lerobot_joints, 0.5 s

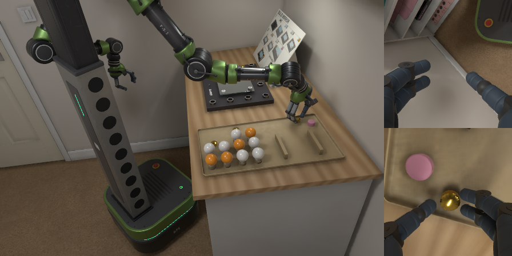R joints 50 25 62 28 -57 133, 491 -645 831, -1 0 -100, -98 20 1, 30, tips 0 -24 146, 12 23 147, -12 23 147. L joints -1 -51 132 0 -97 1, 164 219 842, 39 0 -92, -92 0 -39, 46, tips 0 32 145, 12 -31 147, -12 -30 147. Torso joints 692. Base. Camera -439 -1171 1594, 46 65 -61, 75 -65 -12
{"right_j1.pos": 50.0, "right_j2.pos": 25.1, "right_j3.pos": 61.9, "right_j4.pos": 28.0, "right_j5.pos": -57.2, "right_j6.pos": 132.7, "right_grip.pos": 24, "right_thumb_x.pos": 0.0, "right_thumb_y.pos": -23.8, "right_thumb_z.pos": 145.7, "right_index_x.pos": 11.5, "right_index_y.pos": 23.3, "right_index_z.pos": 146.6, "right_middle_x.pos": -11.5, "right_middle_y.pos": 23.1, "right_middle_z.pos": 146.8, "left_j1.pos": -0.9, "left_j2.pos": -51.4, "left_j3.pos": 131.6, "left_j4.pos": 0.3, "left_j5.pos": -97.2, "left_j6.pos": 0.8, "left_grip.pos": 36, "left_thumb_x.pos": 0.0, "left_thumb_y.pos": 32.1, "left_thumb_z.pos": 145.5, "left_index_x.pos": 11.5, "left_index_y.pos": -30.6, "left_index_z.pos": 146.6, "left_middle_x.pos": -11.5, "left_middle_y.pos": -30.5, "left_middle_z.pos": 146.8, "t1.pos": 692.1, "forward.pos": 0.0, "left.pos": 0.0, "turn_left.pos": 0.0}

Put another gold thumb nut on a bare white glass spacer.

{"right_j1.pos": 50.0, "right_j2.pos": 25.2, "right_j3.pos": 60.2, "right_j4.pos": 28.5, "right_j5.pos": -55.7, "right_j6.pos": 131.7, "right_grip.pos": 16, "right_thumb_x.pos": 0.0, "right_thumb_y.pos": -18.8, "right_thumb_z.pos": 145.7, "right_index_x.pos": 11.5, "right_index_y.pos": 18.3, "right_index_z.pos": 146.7, "right_middle_x.pos": -11.5, "right_middle_y.pos": 18.1, "right_middle_z.pos": 146.8, "left_j1.pos": -0.9, "left_j2.pos": -51.4, "left_j3.pos": 131.5, "left_j4.pos": 0.3, "left_j5.pos": -97.2, "left_j6.pos": 0.8, "left_grip.pos": 36, "left_thumb_x.pos": 0.0, "left_thumb_y.pos": 32.8, "left_thumb_z.pos": 145.9, "left_index_x.pos": 11.5, "left_index_y.pos": -30.6, "left_index_z.pos": 146.6, "left_middle_x.pos": -11.5, "left_middle_y.pos": -30.9, "left_middle_z.pos": 146.5, "t1.pos": 692.2, "forward.pos": 0.0, "left.pos": 0.0, "turn_left.pos": 0.0}
